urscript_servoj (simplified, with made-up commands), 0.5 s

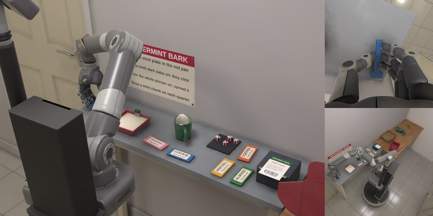R joints -8 52 56 83 -66 81 -55, 526 425 46, -1 2 -100, -18 98 2, 12, tips 0 -20 175, 30 16 177, 0 15 178, -30 14 178. Torso joints 669. Camera -762 -854 1049, 71 49 -51, 55 -84 -5
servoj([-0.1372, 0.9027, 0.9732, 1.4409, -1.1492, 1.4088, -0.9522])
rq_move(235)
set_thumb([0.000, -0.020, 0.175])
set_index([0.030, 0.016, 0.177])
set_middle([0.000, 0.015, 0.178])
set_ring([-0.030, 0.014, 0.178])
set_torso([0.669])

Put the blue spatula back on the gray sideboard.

servoj([-0.1435, 0.9264, 0.9557, 1.4574, -1.1595, 1.3588, -0.9179])
rq_move(255)
set_thumb([0.000, -0.021, 0.175])
set_index([0.030, 0.017, 0.177])
set_middle([0.000, 0.016, 0.178])
set_ring([-0.030, 0.015, 0.178])
